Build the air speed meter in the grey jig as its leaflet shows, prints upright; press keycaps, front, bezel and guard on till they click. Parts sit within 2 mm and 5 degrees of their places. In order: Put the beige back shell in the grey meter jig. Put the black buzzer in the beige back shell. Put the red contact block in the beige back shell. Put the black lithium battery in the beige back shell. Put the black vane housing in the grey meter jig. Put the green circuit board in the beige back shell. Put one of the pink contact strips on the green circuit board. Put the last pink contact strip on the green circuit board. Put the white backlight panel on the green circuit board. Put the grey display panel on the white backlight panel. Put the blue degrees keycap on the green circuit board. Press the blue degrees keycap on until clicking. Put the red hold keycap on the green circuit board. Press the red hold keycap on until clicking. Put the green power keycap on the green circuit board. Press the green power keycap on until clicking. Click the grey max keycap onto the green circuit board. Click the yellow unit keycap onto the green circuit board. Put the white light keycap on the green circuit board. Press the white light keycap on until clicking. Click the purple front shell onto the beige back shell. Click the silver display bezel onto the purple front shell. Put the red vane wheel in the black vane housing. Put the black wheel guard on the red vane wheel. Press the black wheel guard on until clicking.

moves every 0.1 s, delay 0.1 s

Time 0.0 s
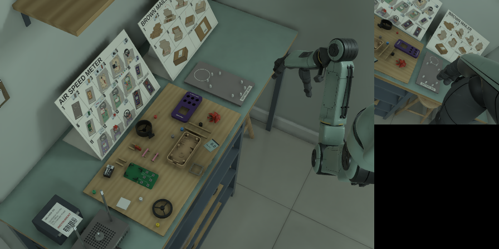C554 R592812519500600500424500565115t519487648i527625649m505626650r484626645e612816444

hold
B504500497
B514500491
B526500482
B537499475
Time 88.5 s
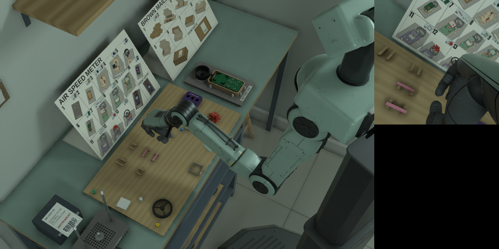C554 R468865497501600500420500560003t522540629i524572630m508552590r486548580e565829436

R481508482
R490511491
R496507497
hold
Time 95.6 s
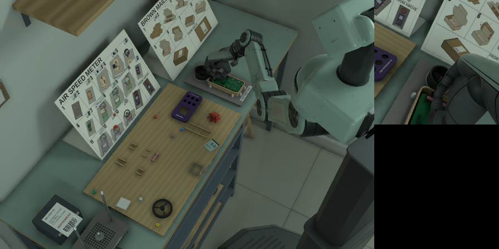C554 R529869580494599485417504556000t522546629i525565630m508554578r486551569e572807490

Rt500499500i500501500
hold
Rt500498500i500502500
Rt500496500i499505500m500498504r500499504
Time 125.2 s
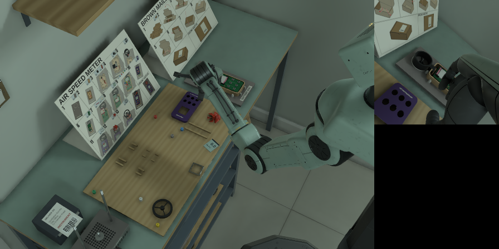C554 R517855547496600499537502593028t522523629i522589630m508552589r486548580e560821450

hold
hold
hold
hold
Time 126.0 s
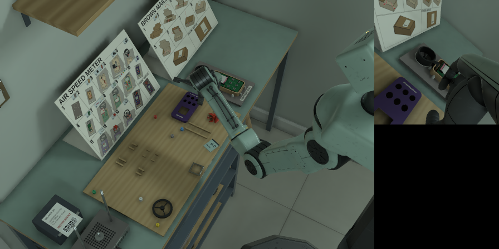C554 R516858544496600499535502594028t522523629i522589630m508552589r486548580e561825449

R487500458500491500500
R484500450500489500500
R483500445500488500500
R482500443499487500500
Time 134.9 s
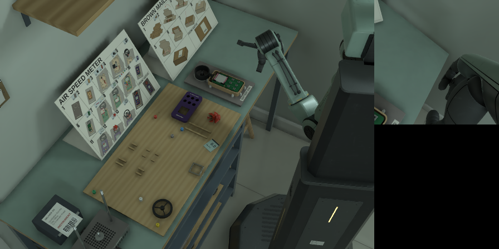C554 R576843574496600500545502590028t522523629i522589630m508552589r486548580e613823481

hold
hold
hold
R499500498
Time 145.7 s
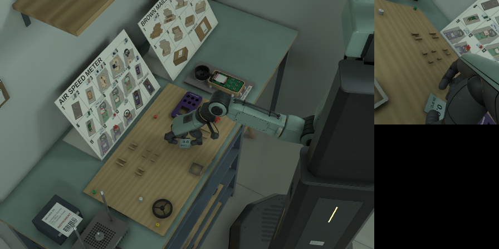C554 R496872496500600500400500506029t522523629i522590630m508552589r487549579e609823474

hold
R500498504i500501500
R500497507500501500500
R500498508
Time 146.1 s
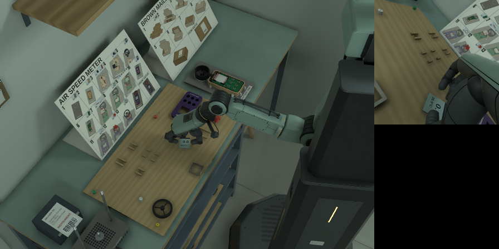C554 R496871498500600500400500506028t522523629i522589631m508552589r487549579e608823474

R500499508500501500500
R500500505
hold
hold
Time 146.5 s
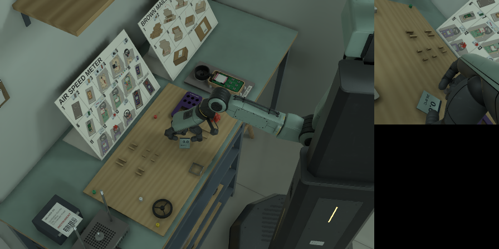C554 R496871500500600500400500507028t522523629i522590631m508552589r487549579e608823475

hold
R500503500
R500506500
R501509500
R501511500
R500510500
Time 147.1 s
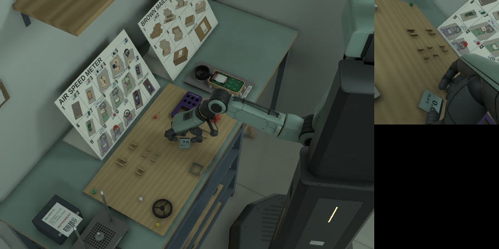C554 R496873500500600500400500507028t522523629i522590631m508552589r487549579e608823475

R500508500
hold
hold
Rt500502500i500498500
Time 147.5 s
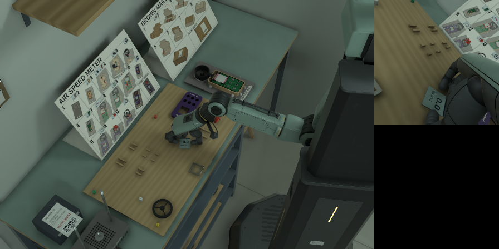C554 R496877500500600500400500507028t522523629i522590630m508552589r487549579e608823475

Rt500506500i501495500
Rt500509499i501491500
Rt500511499i501490500
Rt500499500i500499500
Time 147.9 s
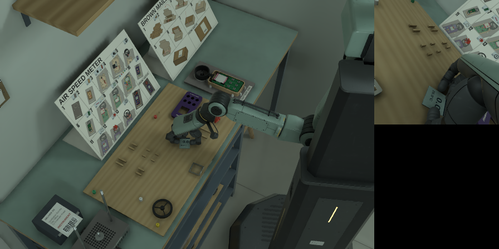C554 R496877500500600500400500507019t522530629i523583630m508552589r487549579e608823475

Rt500501499i500498499m500500498r500500498
Rt501503498i501496498m500500496r500500496
hold
R500499500t501506498i501494498m500500496r500500497
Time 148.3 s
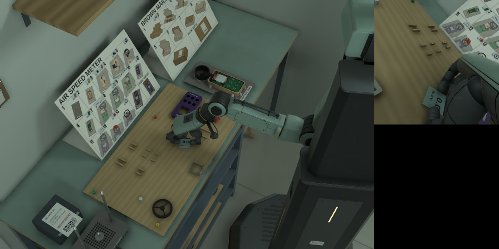C554 R496877500500600500400500507019t522529629i523583630m508552586r487549576e608823475

R500493500t500506498m500500496r500500497
R500484501m500500496r500500497
R503477507500497500500m500500496r500501497
R507475516500494500500m500500496r500501497
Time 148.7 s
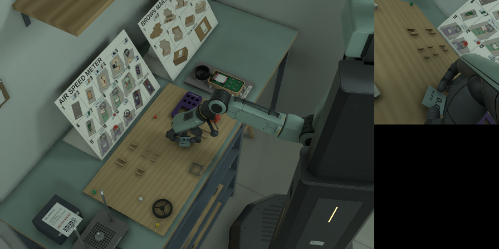C554 R497872501500600500400500506019t523529629i523583630m508552581r487549573e608823475

R514481530500488500500
R520490542499483500500m500501497r500501497
R523496550499480500500
R525499554500479499500
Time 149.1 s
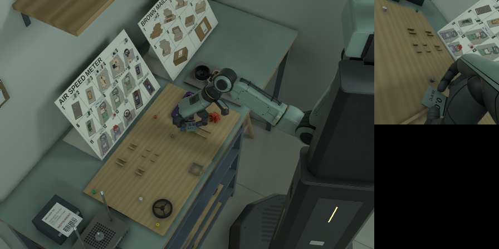C554 R504865515499600500401499486019t523529629i523583630m508553577r486550569e606823479

R525499555500478499500m500501499r500501499
R526500555500478499500
R526500556500478499500
R526500556500478499500
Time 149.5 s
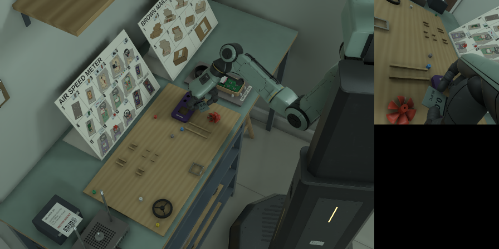C554 R514865536499600500409499458020t523529629i523583630m508554576r486551568e599819493

R525499554500478499500
R524499552500479499500
R522499548501481499500
R521499543501483499500
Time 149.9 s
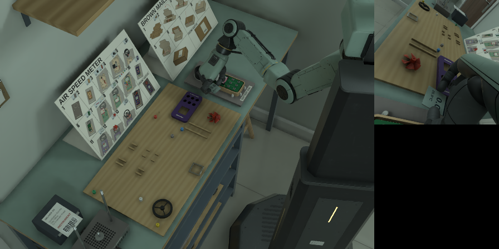C554 R526865563499600499431499428020t523529629i523583630m508554576r486551568e592810514

R517500534500486499500
R511503523500491499500
R506503513501495499500
R502501505
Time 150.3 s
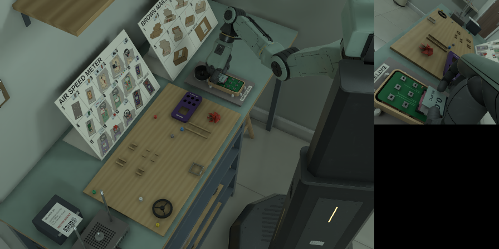C554 R533866576500600499445499416020t523529629i523583630m508554576r486551568e587798530

hold
hold
R500503500500499499500
R500505500499498498500
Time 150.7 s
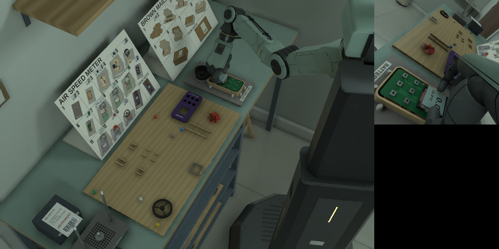C554 R533866576500600500446500416020t523529629i523583630m508554576r486551568e587797531

R500504500
R500503500
R500502500
R499501501
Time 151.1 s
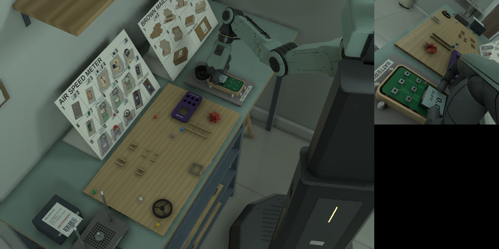C554 R533868576502600499447500415020t523529629i523583630m508554576r486551568e586795532

R499500500
R500500499
R501500498
R502500500
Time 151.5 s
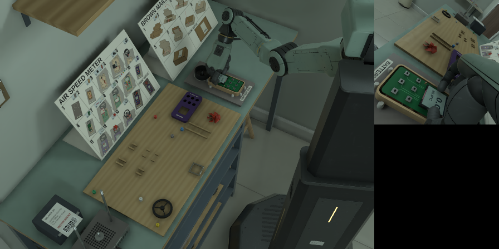C554 R533869576502600499447500415020t523529629i523583630m508554576r486551568e585795532

hold
R500500501
hold
hold
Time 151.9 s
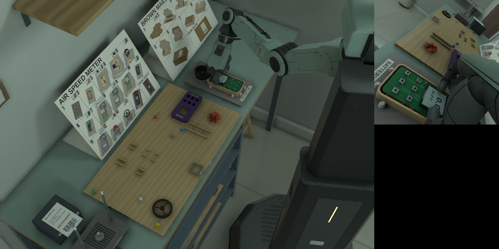C554 R533869577502600499447500415020t523529629i523583630m508554576r486551568e586795533

hold
Rt500503499i501496499
Rt500501500i500499500
Rt500499500i500501500
hold
Rt500498500i500502500
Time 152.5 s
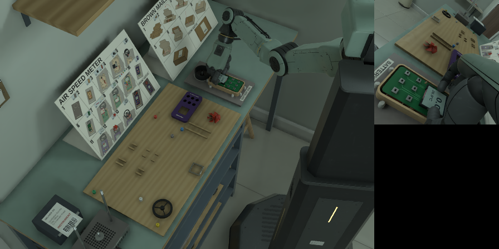C554 R533869577502600499447500415020t523529629i523583630m508554576r486551568e586795533

Rt500495500i499505500m500499506r500498505
Ri499505500m500498509r500497508
Rm500498509r500497508
Rm500500507r500499506
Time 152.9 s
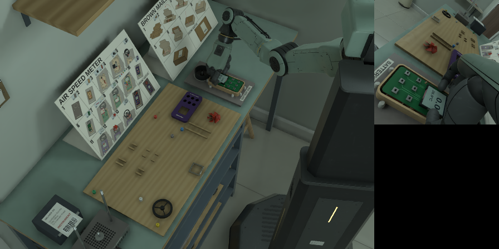C554 R533869577502600499447500415026t522525629i522588630m508553581r487549573e586795533

Rm499501505r500500504
R500498500
R500495500
R500493499m500500501
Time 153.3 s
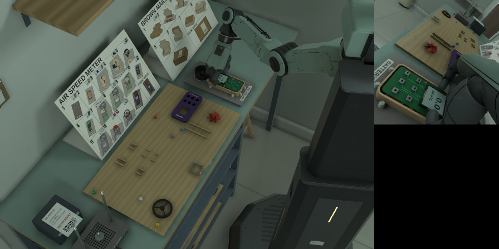C554 R533868577502600499447500415028t522524629i522589630m508553589r487548579e586795533

R500493500
R500494500
hold
hold
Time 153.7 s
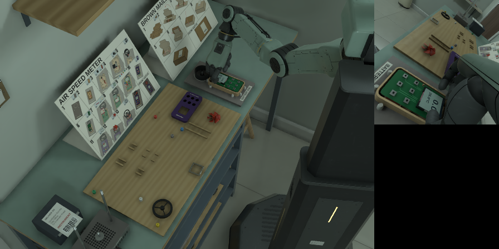C554 R533865577502600499447500415028t522524629i522589630m508553590r487548579e586796532

hold
hold
R500499500500506500500
R500497500500512500500
R501483500500514500500
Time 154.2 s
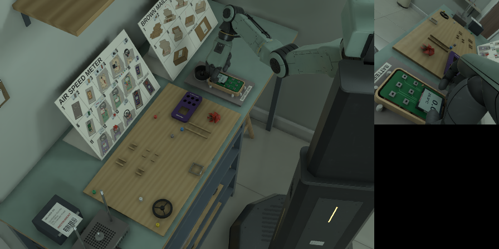C554 R533865577502600499444500417028t522524629i522589630m508553590r487548579e587797531

R500468500500515501500
R500459500500516501500
R501454499500518500500
R500459500500521500500
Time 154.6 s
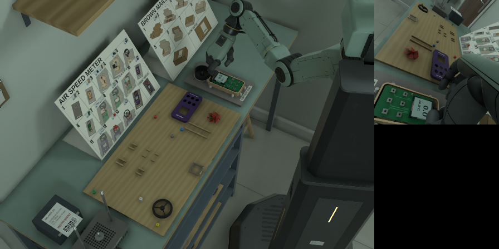C554 R533853577501600499426500432028t522524629i522589630m508553590r487548579e591803526

R500477500500527500500
R500493500500531500500
R501499500500529500500
R501500499500523501500
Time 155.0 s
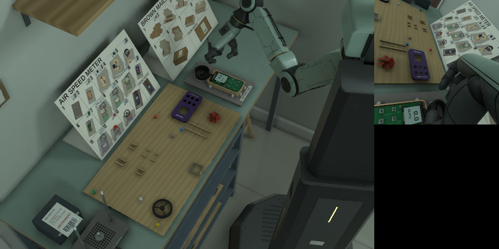C554 R533841576501600499408500461028t522524629i522589630m508553590r487548579e597809518

R500501500501516501500
R500501500501510500500
hold
R500500500500501500500
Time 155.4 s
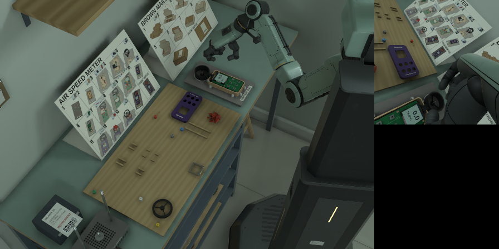C554 R533841577500600500400500493028t522524629i522589630m508553590r487548579e600813512

R500500500
hold
B500500502
B500500507
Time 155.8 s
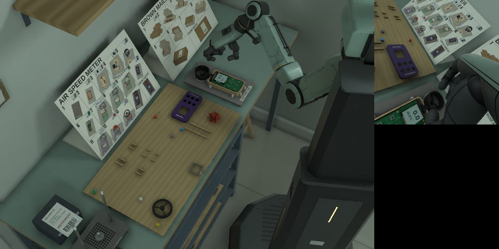C554 R533841576500600500400500494028t522524629i522589630m508553590r487548579e600813511

B500500517
B500500527
R499500499 B500500536
B500500544
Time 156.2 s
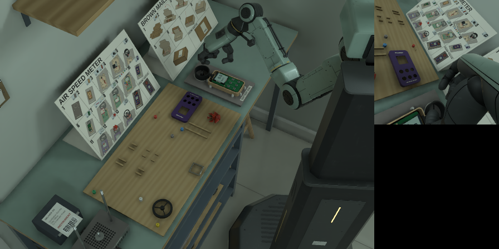C554 R526841571500600500401500488028t522524629i522589630m508553590r487548579e597813510

R499500499 B500500550
B500500555
B500500560
B500500562
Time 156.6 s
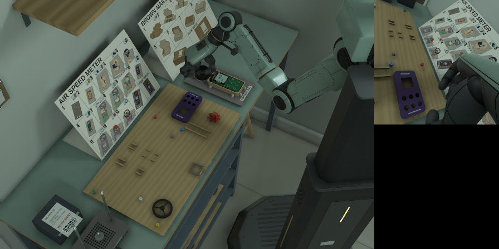C554 R507841554500600500404500472028t522524629i522589630m508553590r487548579e588813506

B500500562
B500500562
B500500560
B500500556
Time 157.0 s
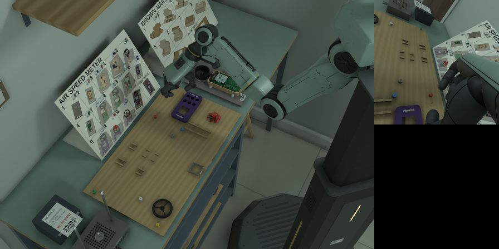C554 R491841534500600500410500456028t522524629i522589630m508553590r487548579e578813499

B501500550
B501500543
B500500536
B500500527
